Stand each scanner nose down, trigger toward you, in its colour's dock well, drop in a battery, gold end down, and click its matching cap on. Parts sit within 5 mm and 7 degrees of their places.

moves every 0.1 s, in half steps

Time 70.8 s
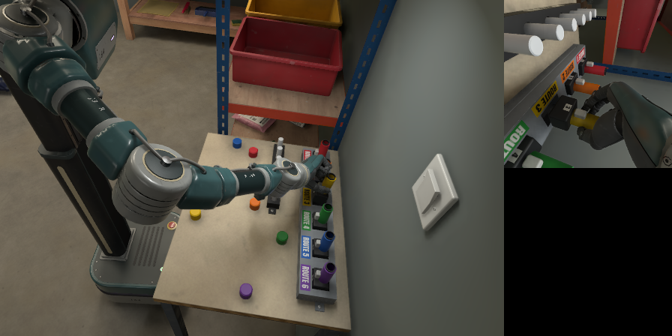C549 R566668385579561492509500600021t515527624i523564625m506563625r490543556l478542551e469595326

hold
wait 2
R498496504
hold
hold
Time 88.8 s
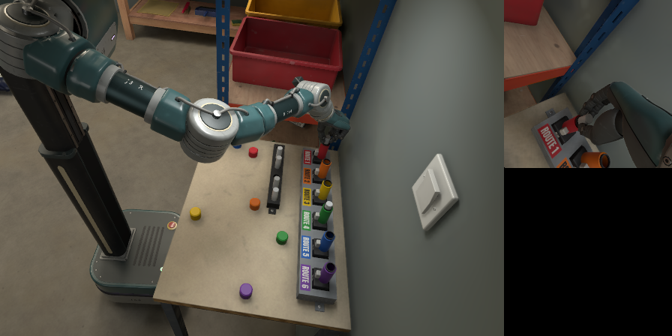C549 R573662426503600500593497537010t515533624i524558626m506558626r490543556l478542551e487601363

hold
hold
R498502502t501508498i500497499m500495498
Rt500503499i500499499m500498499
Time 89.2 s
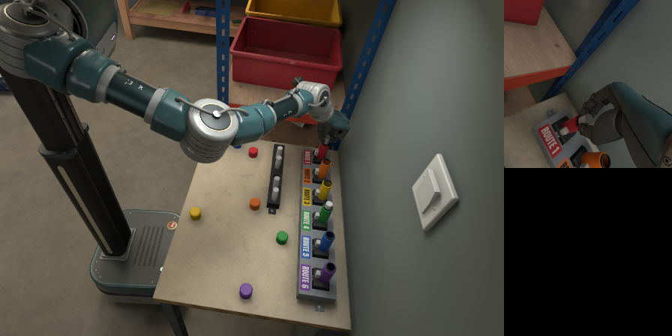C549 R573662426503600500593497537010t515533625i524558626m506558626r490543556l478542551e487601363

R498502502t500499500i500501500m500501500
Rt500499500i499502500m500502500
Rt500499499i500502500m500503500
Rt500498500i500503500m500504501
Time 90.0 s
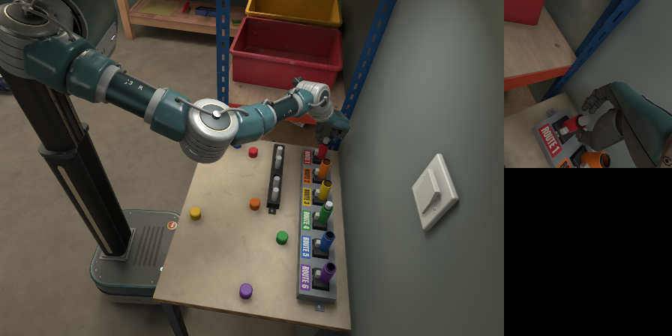C549 R573661426503600500593497537036t515522624i524571625m506575625r490542559l478540554e487601363

R476460504500504500500m500502500r500499507l501498504
R456458504500510500500m500497500l501499505
R430474508500514502500r500499505
R410500509500518502500m500498500r500500502l500500502
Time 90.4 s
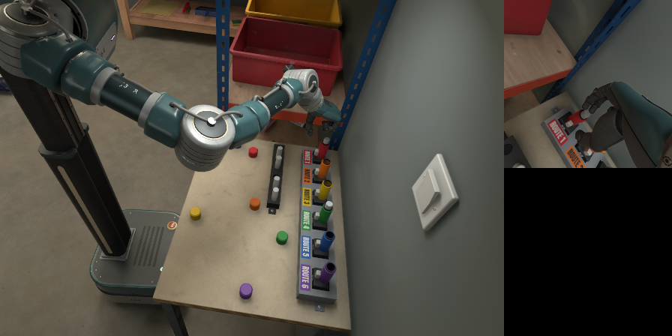C549 R562655427503600500595498530038t515520624i524573625m506574625r490540565l479539559e485600356

R400532511500520502500l500501501e480526470
R402552509500520504500
R416562509500518504500
R430562508498516504500
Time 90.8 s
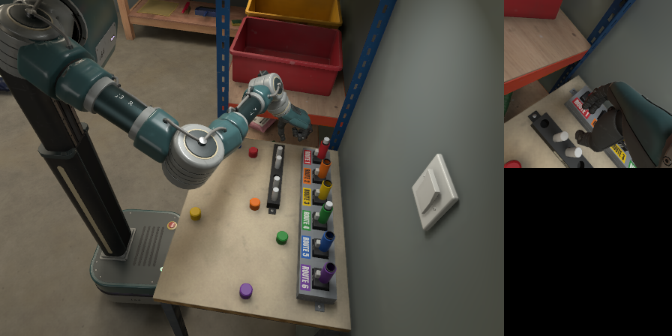C549 R544665428501600500599499517038t515520624i524573625m506573625r490541566l479539560e480607351

R452548508498512502500
R470532506500508502500
R486516502
hold
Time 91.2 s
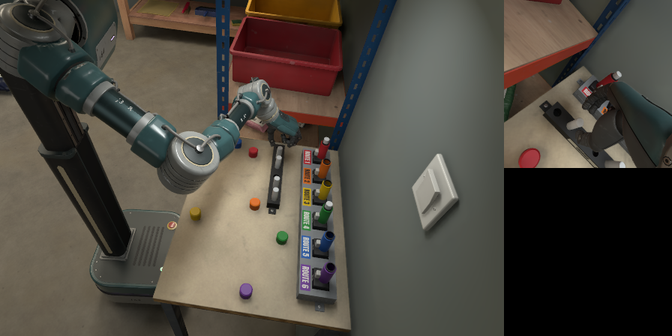C549 R539671429500600500599500512038t515520624i524573625m506573625r490541566l479539560e478612351

hold
hold
R498506502t500505500i500495500m500495500
R498516502
R498530502t500505500i500495500m500495500
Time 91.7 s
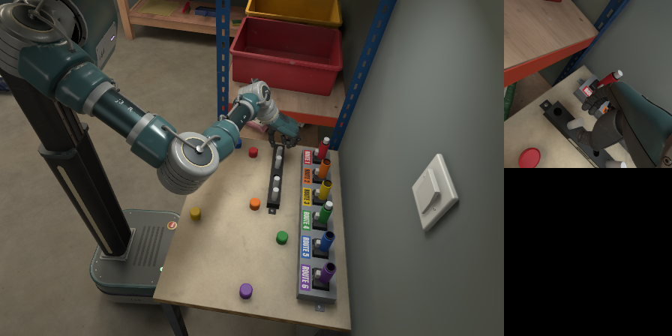C549 R538673429500600500599500512031t515524624i524570626m506569625r490541566l479539560e477613352

R498534502t500505500i500495500m500495500
R498532502t500504500i500495500m500495500
R498522502t500504500i500495500m500495500
R498512504t500504500i500494500m500495500e502500504
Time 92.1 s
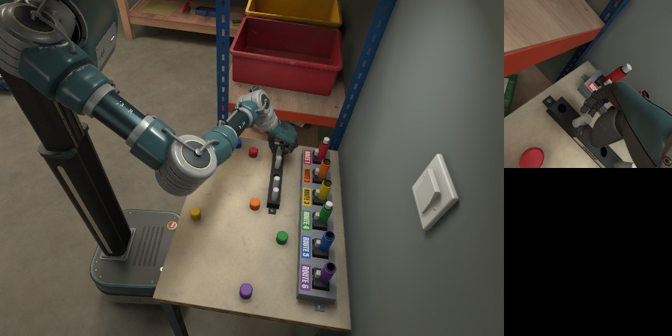C549 R538679429500600500599500512020t515529624i524564626m506564625r490541566l479539560e476616353

Rt500504500i500494500m500495500
Rt500505500i500494500m500495500
Rt500505500i500494500m500495500
Rt499500500i500494500m500500499
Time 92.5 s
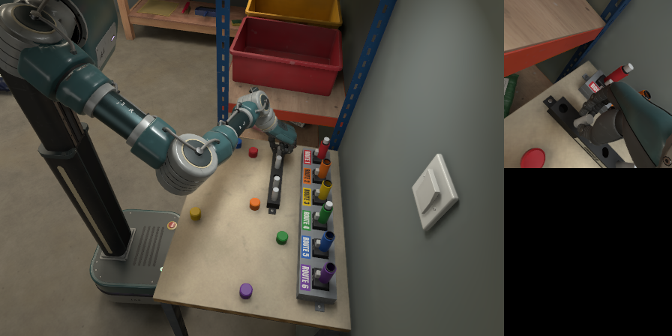C549 R538680429500600500599500512011t515532625i524558626m506559626r490541566l479539560e477615353

R498498500t500505499i499498499m500498499
R498490500t501511497i499497498m500496498r500500498l500500498
R498478500t502513496i499497498m500495498r500500497l501500497
R502458500
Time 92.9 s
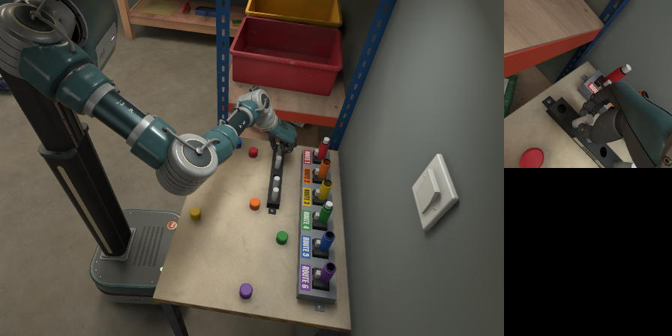C549 R538678429500600500599500512010t515533625i524557626m507559625r490541564l478539558e477615353

R510442494i499494498m499493498r500500497l501501497
R526430482t500511497r500500497
R542426470i498493498l500500498e516454482
R556424458r500500497l500500498e516448480
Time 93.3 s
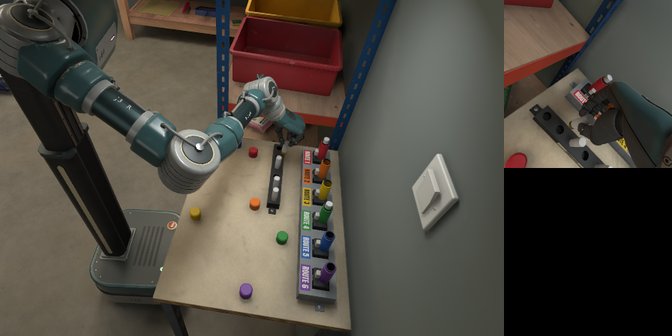C549 R543665425500600500599500512009t515533625i524557626m506558626r490541561l479540555e479608349

R568426450e514450482
R576432445t501513496i499494498m500494497r500501497l500501498e512456486
R578440445l500501498e512460492
R572458446r500501498l500501498
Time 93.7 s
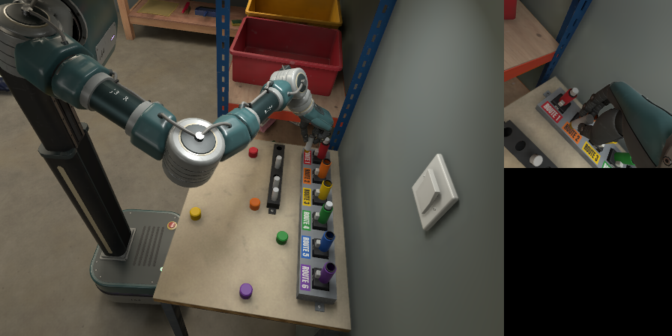C549 R559651414500600500599500512009t515533625i524556626m506558626r490541558l478541553e482598346

R564478452r500501498
R548496466t501514496i499493498m500493497
R530506478t501516495i498492497m500492496r500501499
R512506492r499501499
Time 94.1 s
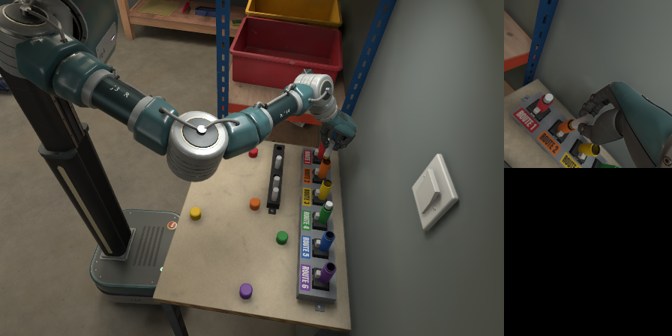C549 R570649406499600500599501512009t515533625i524556626m506558626r490542556l478541551e483596347

hold
hold
R496504504498500496500
R496512504
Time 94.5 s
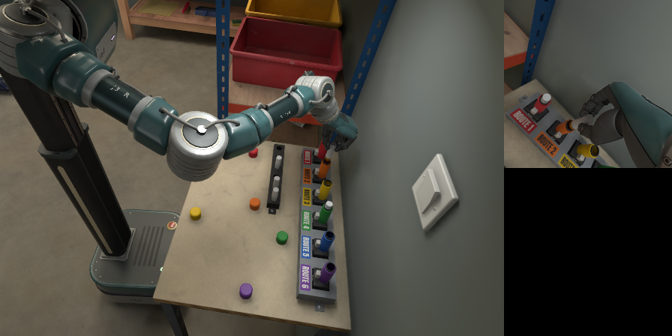C549 R570650405501600500599499512009t515533625i524556626m506558625r489543556l478541551e483597347

R496520504498500496500
R496526504
R496534504498500498500
R498538504
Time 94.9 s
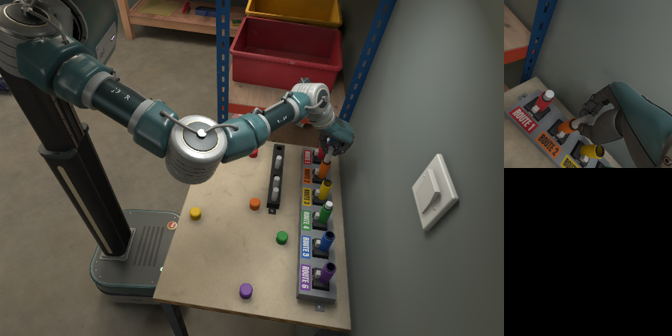C549 R570655406502600499599498512009t515533625i524556626m506558625r489543556l478541551e482599348

R498538502
R498532502
R498518500
R496506502
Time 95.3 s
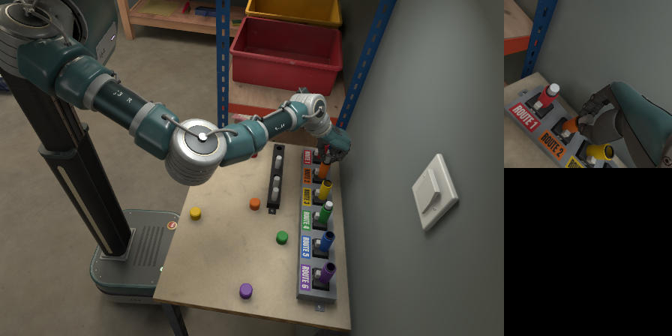C549 R570662406502600498599498512009t515533625i524556626m506558625r489543556l478541551e482603350

hold
hold
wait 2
R498500502t501508498i499496499m500496499
R498502502t500499500i500499500m500499500
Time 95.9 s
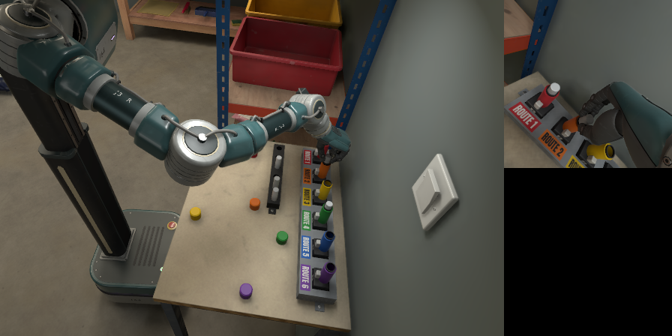C549 R570662406503600498599498512009t515533625i524556626m506558626r489543556l478541551e482603350

Ri500501500m500501500
Rt500499500i500502500m500502500
R498502502t500499500i500503500m500503500
Rt500498499i500503499m500504500
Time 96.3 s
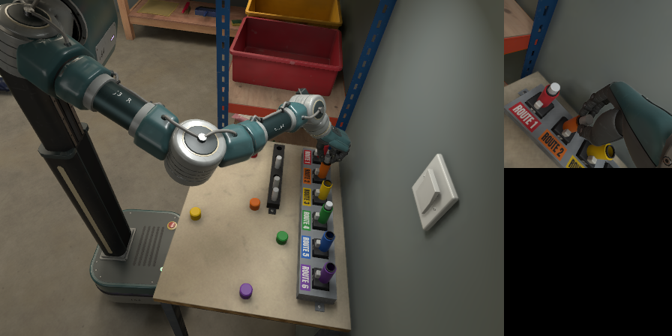C549 R570662406503600498599498512013t515530625i524559626m506559625r489543556l478541551e482603350

Rt500492499i500511499m500511500r500500503l500499502e504494502
R498496502t500489499i500514499m500517500r500499503l501498505
R496486502t500492500i500512500m500518500r501498507l500499504
R492474504500502500500m500507500r500499504
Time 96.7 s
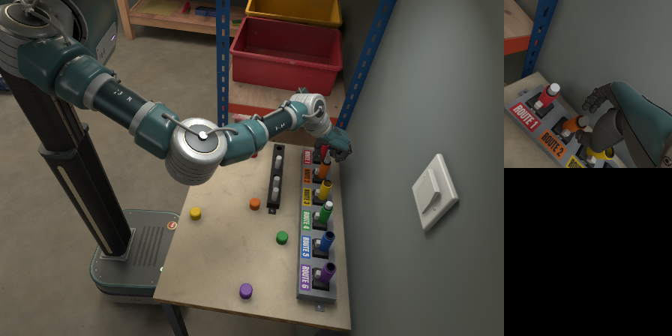C549 R570661406503600498599498512038t515521624i524572625m506576625r490541561l478540555e482602349

R476462510500506500500m500499500l500500502
R458458516500510500500r500500502
R432474526500514502500l501500502
R414500533500516502500r500500502
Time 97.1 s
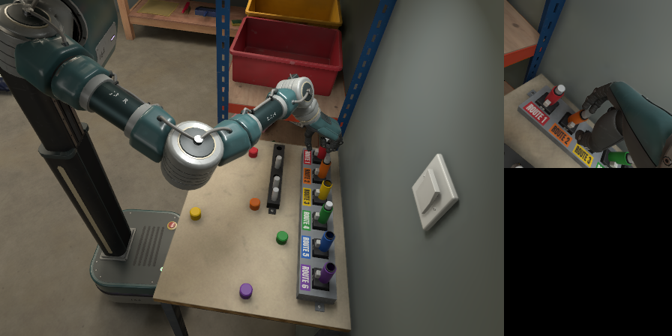C549 R560655409502600499600498504038t515520624i524573625m506574625r490541563l478540557e481600346

R404530537502518502500r500500502l501500502e486528494
R406552537502520502500r500500502e486536504
R418562531500520502500
R432562528500516502500l500499501
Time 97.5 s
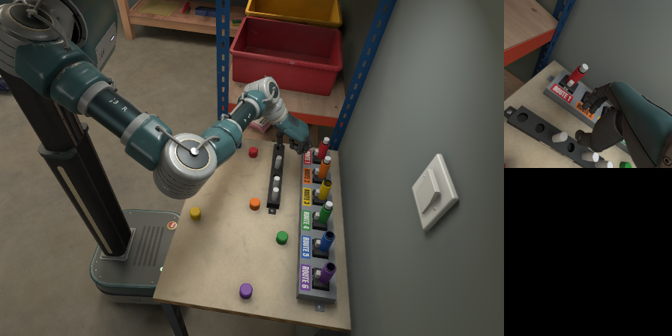C549 R542665416501600499599499490038t515520624i524573625m506574625r490541565l479540559e477608346

R454548520500510502500
R472532512500508502500
R486516506
hold
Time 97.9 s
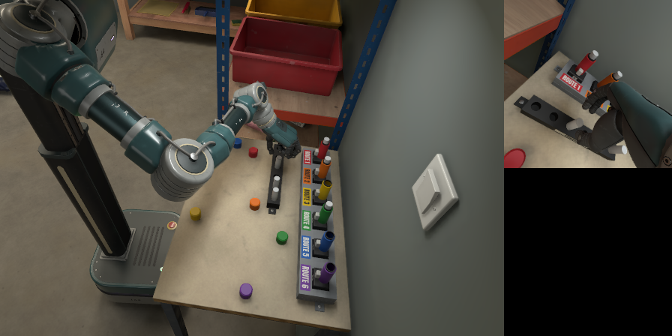C549 R537671418500600500599500485038t515520624i524573625m506574625r490541566l478539560e475613348

hold
hold
R498510502t500505500i500496500m500496500
R498524502
R498536502i500496500
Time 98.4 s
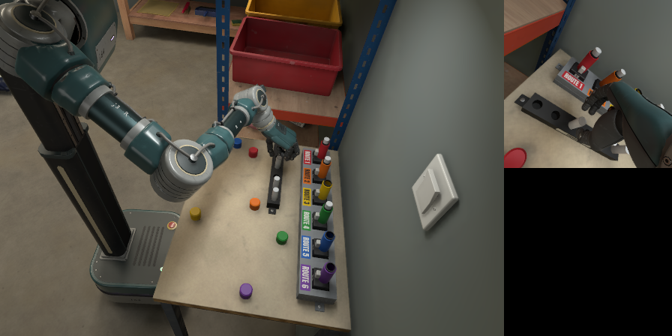C549 R537675418500600500599500485030t515524624i524570625m506570625r490541566l478539560e475614348

R498534502t500504500i500496500m500496500
R498526502t500504500i500496500
R498516500i500496500m500496500
R498506502t500504500i500496500m500496500
